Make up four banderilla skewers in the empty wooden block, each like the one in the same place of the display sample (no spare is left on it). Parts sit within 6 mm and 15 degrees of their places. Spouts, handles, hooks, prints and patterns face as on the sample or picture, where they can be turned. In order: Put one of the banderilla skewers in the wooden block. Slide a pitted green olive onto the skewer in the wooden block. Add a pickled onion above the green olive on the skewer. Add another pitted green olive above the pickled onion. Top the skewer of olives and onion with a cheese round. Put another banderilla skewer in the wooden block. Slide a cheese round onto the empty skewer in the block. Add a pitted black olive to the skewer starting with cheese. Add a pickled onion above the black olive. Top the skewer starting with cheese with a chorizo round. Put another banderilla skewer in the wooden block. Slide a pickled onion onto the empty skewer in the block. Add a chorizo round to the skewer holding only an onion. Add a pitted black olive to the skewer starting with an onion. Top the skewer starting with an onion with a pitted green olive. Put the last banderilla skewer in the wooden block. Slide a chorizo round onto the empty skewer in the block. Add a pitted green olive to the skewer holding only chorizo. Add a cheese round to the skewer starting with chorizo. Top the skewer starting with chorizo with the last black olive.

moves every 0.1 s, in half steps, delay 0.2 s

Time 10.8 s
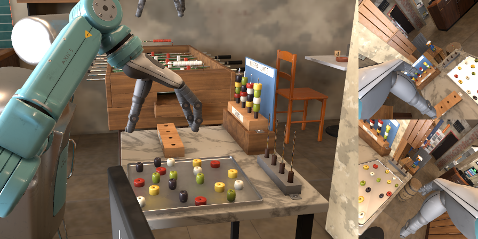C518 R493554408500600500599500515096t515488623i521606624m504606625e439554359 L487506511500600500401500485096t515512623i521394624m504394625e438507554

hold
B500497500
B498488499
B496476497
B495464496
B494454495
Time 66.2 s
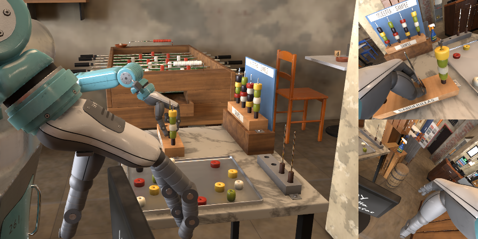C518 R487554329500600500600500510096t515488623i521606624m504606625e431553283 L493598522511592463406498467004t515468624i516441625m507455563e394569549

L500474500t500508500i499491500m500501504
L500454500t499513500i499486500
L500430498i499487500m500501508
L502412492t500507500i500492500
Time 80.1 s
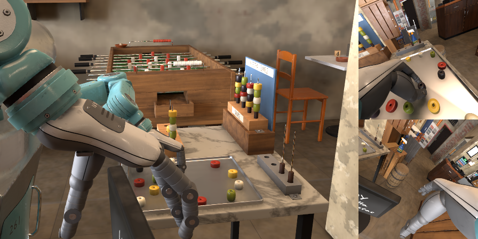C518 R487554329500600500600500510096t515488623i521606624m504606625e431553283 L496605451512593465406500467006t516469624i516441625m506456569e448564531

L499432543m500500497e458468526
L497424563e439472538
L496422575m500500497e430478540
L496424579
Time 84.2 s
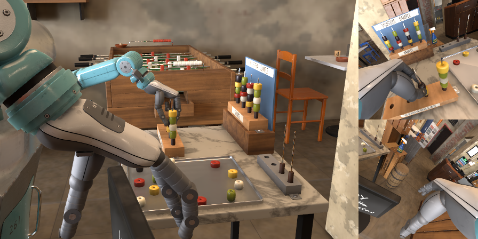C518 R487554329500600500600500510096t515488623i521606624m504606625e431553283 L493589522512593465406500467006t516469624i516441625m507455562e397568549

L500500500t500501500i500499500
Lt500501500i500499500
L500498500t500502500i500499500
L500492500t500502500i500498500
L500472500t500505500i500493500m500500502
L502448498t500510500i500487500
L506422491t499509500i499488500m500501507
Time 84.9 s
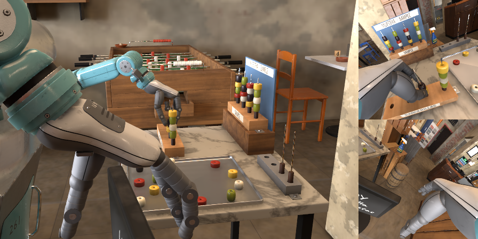C518 R487554329500600500600500510096t515488623i521606624m504606625e431553283 L493588522512593465406500467011t516473624i516438625m507455562e398568550

L512406480t499505500m500500506
L527408461m500500506
L540424439i500499500m500501505
L552454421m500501504
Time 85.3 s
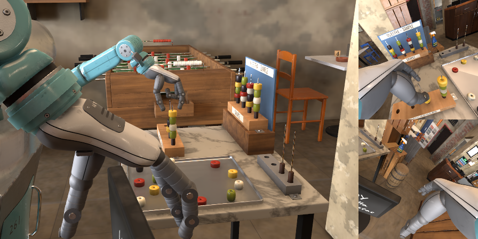C518 R487553329500600500600500510096t515488623i521606624m504606625e431553283 L495571519512593465406500467026t515482624i515426625m507455569e409564549

L558486410e581474476
L558516408e569482476
L558536410e563490474
L556550412
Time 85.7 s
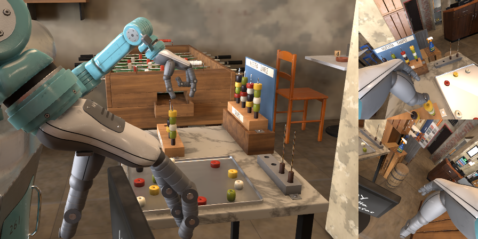C518 R487553329500600500600500510096t515488623i521606624m504606625e431553283 L505564503512593465406500467026t515482624i515425625m507456574e426559544

L553556413
L552558417m500500501
L554558417
L554558417
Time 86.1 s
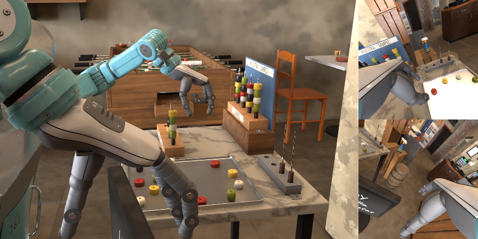C518 R487554329500600500600500510096t515488623i521606624m504606625e431553283 L518576482512593465406500467026t515482624i515425625m507456574e439560537

L552560417
L552560419e560514449
L550560421e554514448
L543554433
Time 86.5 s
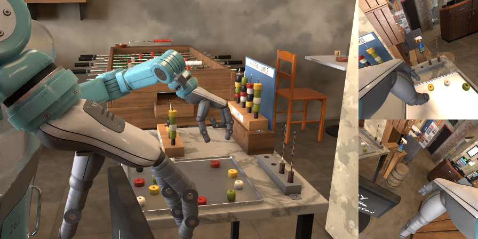C518 R487554329500600500600500510096t515488623i521606624m504606625e431553283 L528587467512593465406499467026t515482624i515425625m507456574e453563527

L531548449
L518532473
L508518490
hold
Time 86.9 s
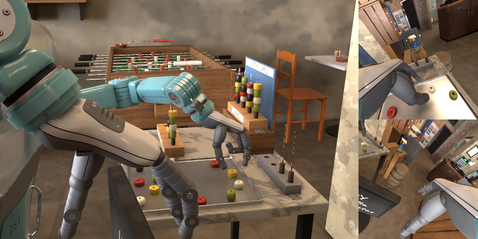C518 R487554329500600500600500510096t515488623i521606624m504606625e431553283 L536598454512593465406500467026t515482624i515425625m507456575e460566518

hold
hold
L501508494t500495500i500505500
L502518488
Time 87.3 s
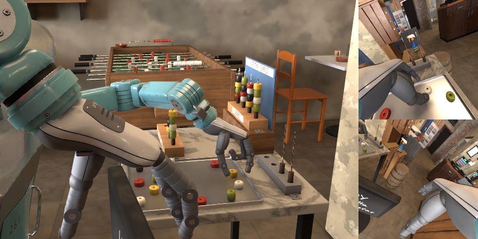C518 R487554329500600500600500510096t515488623i521606624m504606625e431553283 L536599453512593465406500467026t515482624i515425625m507456575e460567518

L505528487i500505500
L504532489t500496500i500505500
L504526493i500505500
L500518498t500497500i500505500
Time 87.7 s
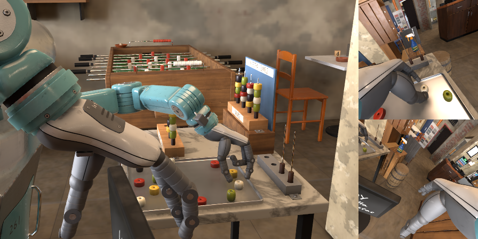C518 R487554329500600500600500510096t515488623i521606624m504606625e431553283 L537604451512593465406500467018t515477624i515431625m507456575e461569517

L500510500t500496500i500505500
Li500505500
Lt499496500i500505500
Lt500496500i501505500
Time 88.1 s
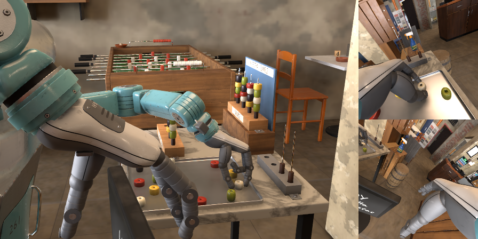C518 R487554329500600500600500510096t515488623i521606624m504606625e431553283 L537606451512593465406500467011t516473624i515437625m507456575e462571517

Lt500498499i500503499
Lt501492498i501508497m500500498
Lt501487496i502513495m500500497
Lt501485496i502513495m500500497
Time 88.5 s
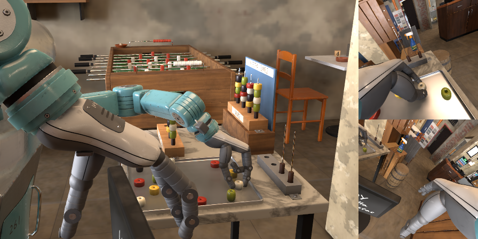C518 R487554329500600500600500510096t515488623i521606624m504606625e431553283 L537606451512593465406500467008t515471624i516440625m507456574e462571517

Li502513496m500500497
Lm500500497
Lt501486496m500500497
L500488502m500500497
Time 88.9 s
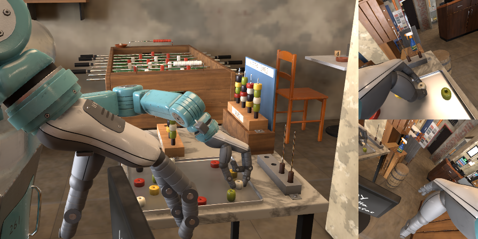C518 R487554329500600500600500510096t515488623i521606624m504606625e431553283 L537606451512593465406500467007t516470624i516441625m507456570e462571517

L497470505
L488450520i502513495m500500497e486472517
L473440541e472468535
L462436563m500500497e457470550
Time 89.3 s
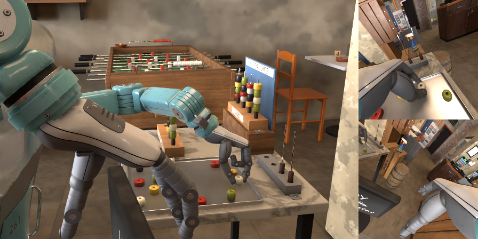C518 R487554329500600500600500510096t515488623i521606624m504606625e431553283 L536601452512593465406500467006t516470624i516441625m507456567e461568518

L456440572
L453442576
L453444578m500499498
L452444580
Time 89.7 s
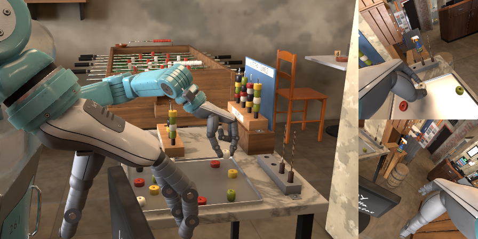C518 R487553329500600500600500510096t515488623i521606624m504606625e431553283 L527588466513593465406500467006t516470624i516441625m507456564e451563529

L452446580
L450448579
L450452581e435486535
L450456583
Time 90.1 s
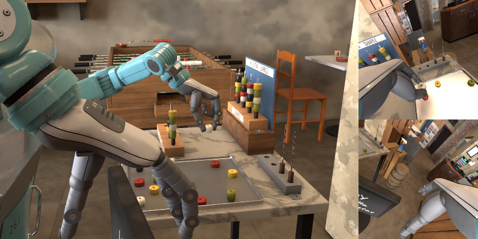C518 R487554329500600500600500510096t515488623i521606624m504606625e431553283 L516575485513593465406500467007t516470624i516441625m507455563e438561538

L449462585
L449466585
L447468587
L446470589
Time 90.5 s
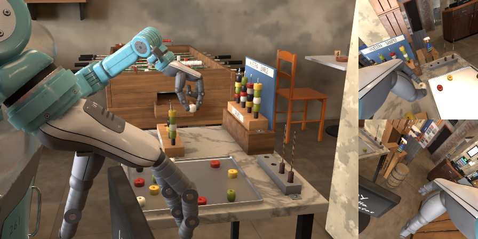C518 R487554329500600500600500510096t515488623i521606624m504606625e431553283 L507568501513593465406500467007t516470624i516441625m507455563e424560545

L446474589
L452480582
L459490567
L472500547
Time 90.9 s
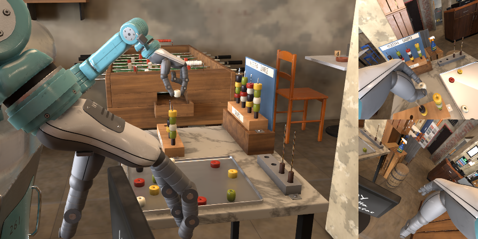C518 R487553329500600500600500510096t515488623i521606624m504606625e431553283 L496563519513593465406500467007t516470624i516441625m507455563e412562548

L487504524
L496504507
hold
hold
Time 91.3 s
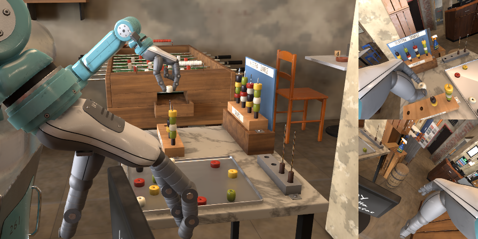C518 R487554329500600500600500510096t515488623i521606624m504606625e431553283 L493563526512593465406500467007t516470624i516441625m507455563e408563549

hold
L502508488
L503516478
L502518480
L502516490t502486496i502512496
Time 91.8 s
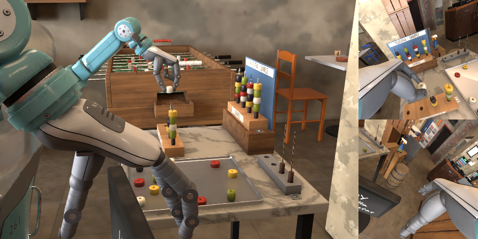C518 R487554329500600500600500510096t515488623i521606624m504606625e431553283 L493564524512593465406500467007t516470624i516441625m507455563e408564549

L501516496
L500518500
L500520500
L500524500
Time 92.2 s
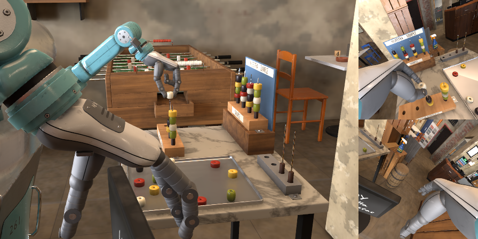C518 R487554329500600500600500510096t515488623i521606624m504606625e431553283 L493568522512593465406500467007t516470624i516441625m507455563e406565549

L500540500
L500556502
L502562500
L502560500
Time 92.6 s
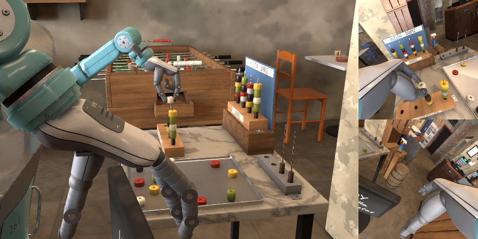C518 R487553329500600500600500510096t515488623i521606624m504606625e431553283 L493573522513593465406500467007t517469624i516441625m507455563e403566549

L500548500
L500534500
L500520500
hold
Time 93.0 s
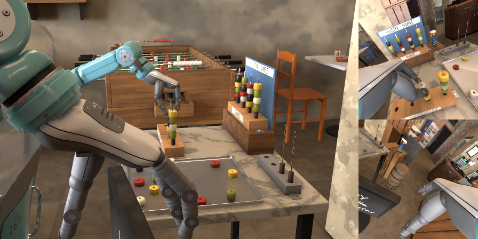C518 R487554329500600500600500510096t515488623i521606624m504606625e431553283 L493583522513593465406500467006t517469624i516441625m507455563e399568549

hold
hold
hold
L500504500t499493498i501506498
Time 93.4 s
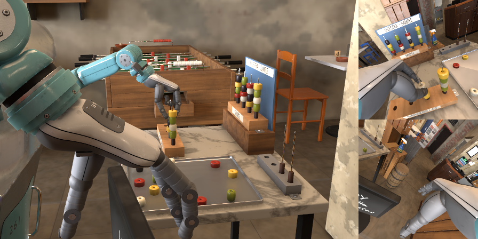C518 R487554329500600500600500510096t515488623i521606624m504606625e431553283 L493584522513593465406500467008t517471624i516440625m507455563e399568550

L500502500t499500500i500501500
Lt500501500i500499500
L500500500t500501500i500499500
L500498500t500502500i500498500
L500492500t500502500i500498500
L500474498t500509500i500489500m500501504
L500452492500496500500t499513500i500485500
L497438467500492500500t499510500m499501508
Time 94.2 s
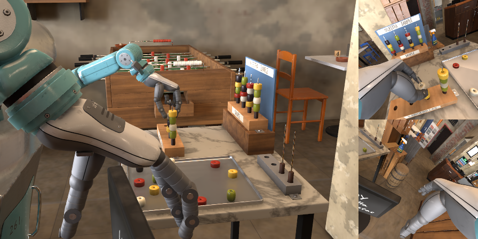C518 R487553329500600500600500510096t515488623i521606624m504606625e431553283 L493582522512593465406500467015t517475624i516435625m507455563e400567549

L497438438500490500500t499505500m499501507
L512464417500488500500t499501500m500500506e556478496
L532496407500488500500e567476492
L553528415500488500500m500500502
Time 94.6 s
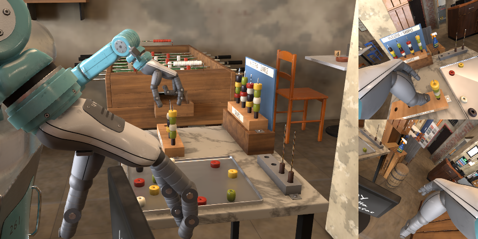C518 R487553329500600500600500510096t515488623i521606624m504606625e431553283 L493571511515593466408500460030t516484624i516423625m506457572e409564549

L570548431500488500500
L579558445500486500500
L582560450500486500500
L579566453498488498500
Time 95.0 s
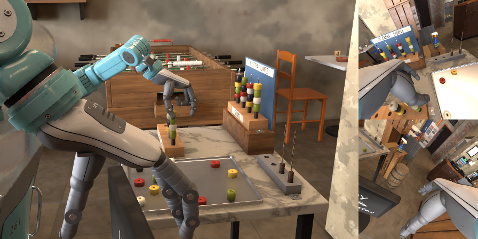C518 R487553329500600500600500510096t515488623i521606624m504606625e431553283 L509580494518593468413500451029t515484624i516423625m506457574e425562545

L572572458498488498500
L554570468500490498500
L535562479500494500500
L516542491500496500500
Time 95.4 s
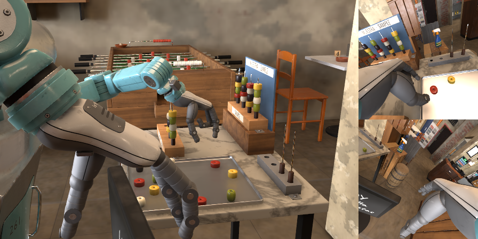C518 R487554329500600500600500510096t515488623i521606624m504606625e431553283 L521593487520593469417500445029t515484624i516423625m506457574e439566538

L505520497
L500506500
hold
hold
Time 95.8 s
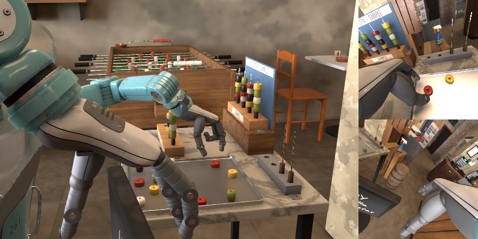C518 R487553329500600500600500510096t515488623i521606624m504606625e431553283 L523599486521593469418500443029t515484624i516423625m506457574e441569537

hold
L503508495t500495500i500505500e502496498
L508518490
L509528488t500495500i500505500
L508532490t500496500i500505500
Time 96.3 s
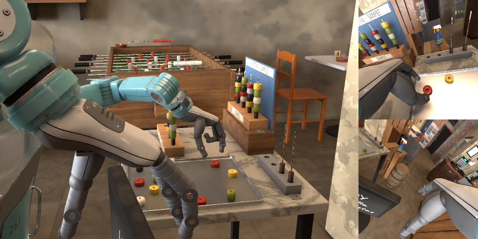C518 R487553329500600500600500510096t515488623i521606624m504606625e431553283 L524601484521593469418500443023t516480624i516427625m506457574e442568537

L503528495t500496500
L500520498i499505500
L500510500t499496500i499505500
Li500505500
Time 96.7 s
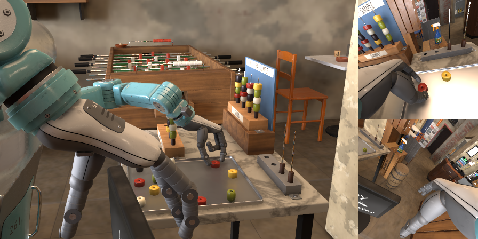C518 R487554329500600500600500510096t515488623i521606624m504606625e431553283 L525606483521593469418500443017t516476624i515432625m506457574e443571536

Lt500496500i501506500
L500500500t500496500i500506500
Lt500496499i500504499
Lt501489497i501511496m500500498
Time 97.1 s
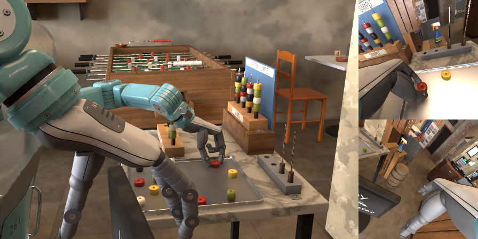C518 R487554329500600500600500510096t515488623i521606624m504606625e431553283 L525606483521593469418500443013t515474625i515436626m506457574e443571536

Lt502482494i503517493m500500497
Lt502481494i503518493m500500497
Lt502480494i503518493m500500497
Li503518494m500500497
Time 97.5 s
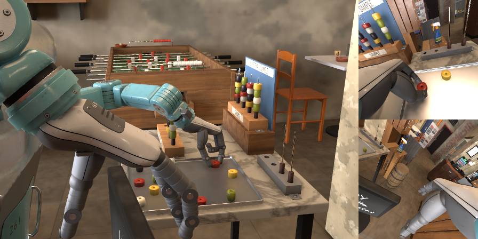C518 R487554329500600500600500510096t515488623i521606624m504606625e431553283 L525606483521593469418500443010t515473624i515438625m506457572e443571536

Lm500500497
L500488500m500500497
L500470502500502500500
L494446509500504500500m500500497
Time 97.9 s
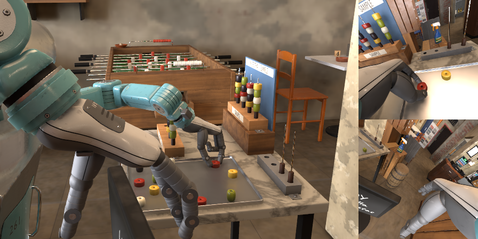C518 R487554329500600500600500510096t515488623i521606624m504606625e431553283 L525605483521593469417500444010t515472624i515438625m506456568e443571536

L486428519500508500500
L477414530500510500500m500500497e470464516
L472412537500510500500
L464414544500510500500
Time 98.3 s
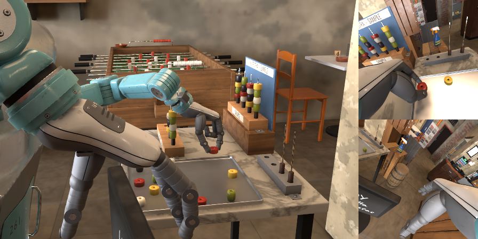C518 R487553329500600500600500510096t515488623i521606624m504606625e431553283 L523592487520593468415500448010t515472624i515438625m506456565e439566538

L460422553500512500500m500499499
L455432560500512500500
L449442567500512500500
L444450572500512500500
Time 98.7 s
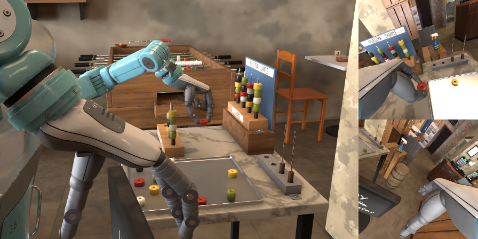C518 R487554329500600500600500510096t515488623i521606624m504606625e431553283 L513574499517593466410500455011t515472624i515438625m506455563e430561542

L443458576500510502500
L441464575500510502500
L441468575500512500500
L444476570500510500500
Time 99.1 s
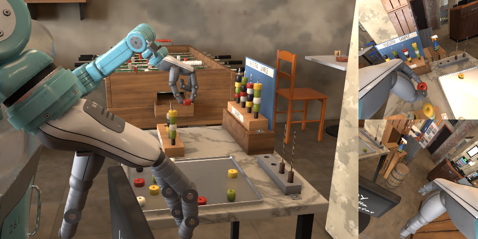C518 R487554329500600500600500510096t515488623i521606624m504606625e430553283 L503566513514593465408500462011t515472624i515438625m506455563e417562547

L455484560500506500500
L469496542
L485502521
L494504507
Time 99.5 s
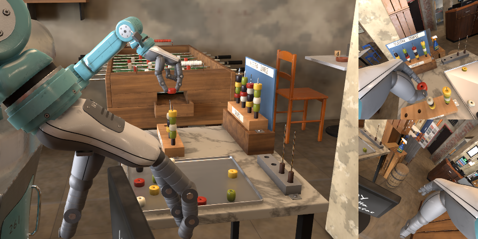C518 R487554329500600500600500510096t515488623i521606624m504606625e431553283 L493562525513593464406500466011t515472624i515438625m506455563e408563549

hold
hold
hold
L505508485
L507516475
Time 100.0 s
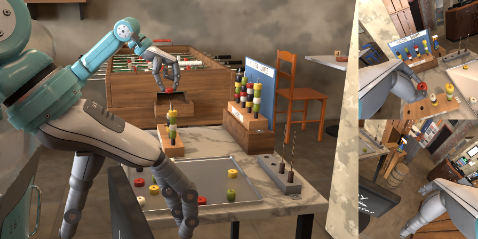C518 R487554329500600500600500510096t515488623i521606624m504606625e431553283 L492563526513593464406500466011t515472624i515438625m506455563e407564549

L505520477
L502518488500502500500
L501518496
L500520500
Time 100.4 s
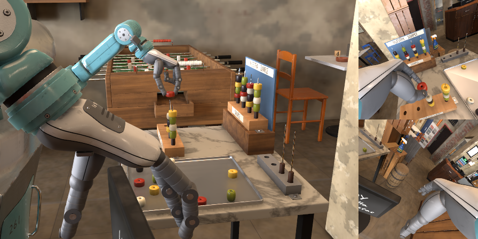C518 R487554329500600500600500510096t515488623i521606624m504606625e431553283 L493566522513593465406500467011t515472624i515438625m506455563e407564549

L500524500
L500530500
L500544500
L500556500
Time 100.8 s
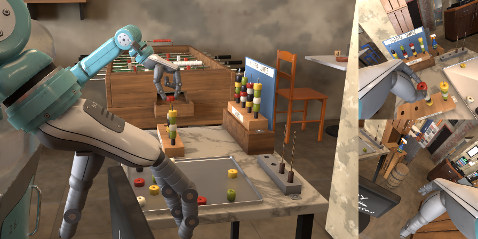C518 R487553329500600500600500510096t515488623i521606624m504606625e430553283 L493570522513593464406501467011t515472624i515438625m506455563e404565549

L500550502
L500538500
L500524500
hold
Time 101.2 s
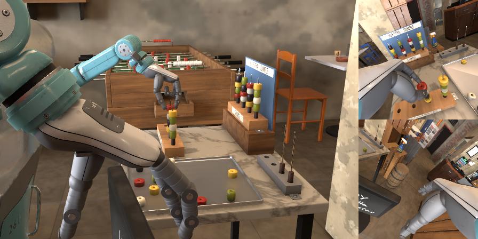C518 R487554329500600500600500510096t515488623i521606624m504606625e431553283 L493578522513592464406501467011t516472624i515438625m506455563e401567549

hold
hold
L502506500t500490498i501510497
L502502500t499500500i500501500
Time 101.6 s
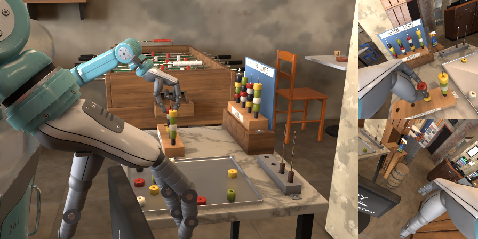C518 R487554329500600500600500510096t515488623i521606624m504606625e431553283 L493579522513592464406501467011t516472624i515438625m506455563e400567549

L502500500t500501500i500499500
Lt500501500i500498500
L500498500t500501500i500498500
L500492500t500502500i500498500
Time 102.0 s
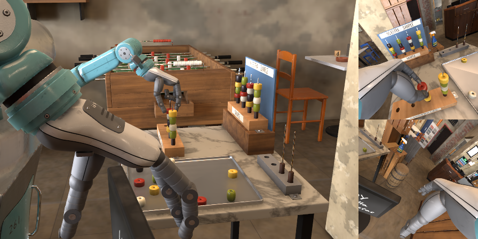C518 R487554329500600500600500510096t515488623i521606624m504606625e431553283 L493579522512593464406500467014t516475624i515436625m506455563e401567549

L500472498t500506500i500493500m500500503
L504452491500498500500t500504500m500500505
L515440466t500502500m500500506
Re500502500 L529438439502498500500m500500506e570472490
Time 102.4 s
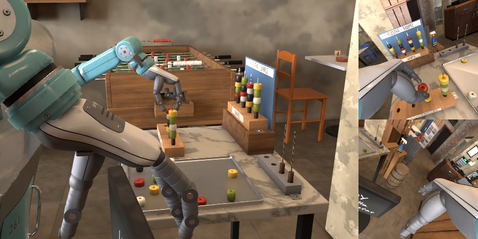C518 R487553329500600500600500510096t515488623i521606624m504606625e431553283 L493575522513593464406500467020t515478624i515431626m506455565e404566549

L542452417m500500505e581466484
L554470409500496500500m500500502e582468479
L569492415m500500502
L583508428500496500500
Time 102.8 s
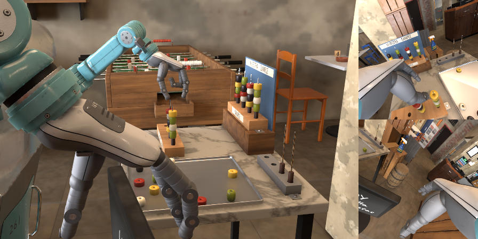C518 R487554329500600500600500510096t515488623i521606624m504606625e431553283 L501564506513593465406500465022t515479624i515428626m507456572e420560546

L594522440
L599528449m500501501
L600532454500498498500
L599536458500496498500
